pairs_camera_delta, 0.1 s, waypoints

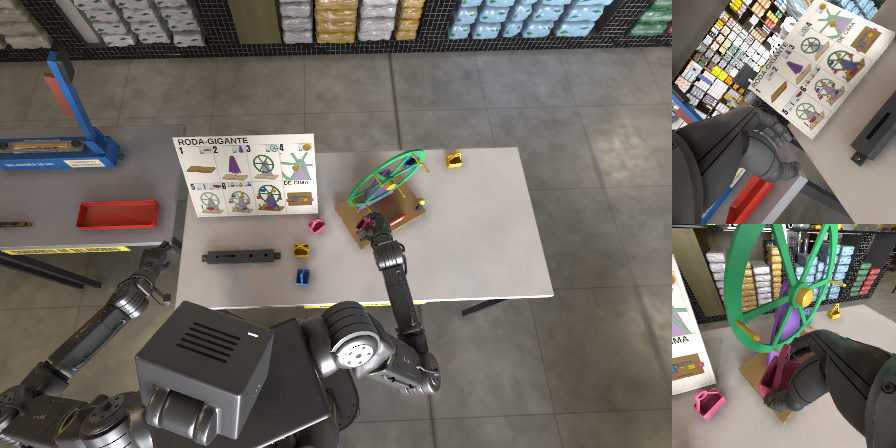R 88 5 1127, -54 2 84, 57 -73 38, 47, tips 12 10 105, 20 69 105, 5 69 105, -8 35 47, -18 35 43. L -499 99 1101, -6 -2 100, -19 98 1, 28, tips 13 -19 104, 20 -59 105, 5 -60 105, -8 -34 55, -18 -32 50. Base. Camera 1228, 1 -36 -93

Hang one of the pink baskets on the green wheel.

R: position x=-12 y=-14 z=+3 rotation rx=+1.8 ry=+10.9 rz=+15.4 grip=-14 thumb thumb_x=+1 thumb_y=+12 thumb_z=-1 index index_x=-1 index_y=-7 index_z=+0 middle middle_x=+0 middle_y=-7 middle_z=-1 ring ring_x=+0 ring_y=-1 ring_z=+1 little little_x=+0 little_y=-1 little_z=+1 | L: position x=+0 y=+0 z=+0 grip=-1 thumb thumb_x=+0 thumb_y=+0 thumb_z=+0 index index_x=+0 index_y=+0 index_z=+0 ring ring_x=+0 ring_y=+0 ring_z=-1 little little_x=-1 little_y=+0 little_z=+0 | base forward=+0 left=+0 turn_left=+0.0
